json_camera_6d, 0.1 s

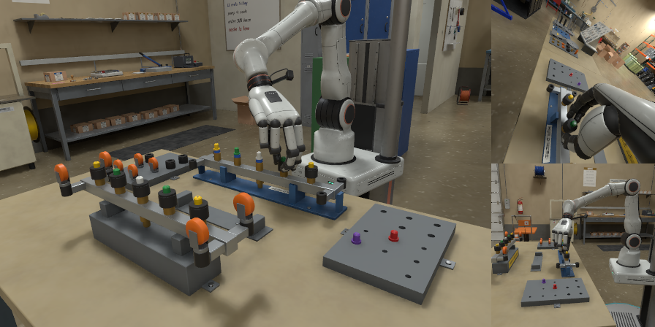R 97 -7 894, 4 94 33, 41 28 -87, 35, tips 22 39 176, 34 95 178, 9 95 177, -14 57 93, -31 55 84. Base. Camera 402, -5 -94 -33
{"arm": {"position": [0.097, -0.007, 0.894], "rotation": [0.913, -0.170, 0.371, 0.406, 0.285, -0.868], "gripper": 0.035, "thumb": [0.022, 0.039, 0.176], "index": [0.034, 0.095, 0.178], "middle": [0.009, 0.095, 0.177], "ring": [-0.014, 0.057, 0.093], "little": [-0.031, 0.055, 0.084]}, "base": [0.000, 0.000, 0.000]}

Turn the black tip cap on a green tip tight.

{"arm": {"position": [0.097, -0.006, 0.895], "rotation": [0.919, -0.173, 0.353, 0.390, 0.290, -0.874], "gripper": 0.034, "thumb": [0.022, 0.039, 0.176], "index": [0.034, 0.093, 0.178], "middle": [0.009, 0.093, 0.177], "ring": [-0.014, 0.057, 0.093], "little": [-0.030, 0.056, 0.084]}, "base": [0.000, 0.000, 0.000]}
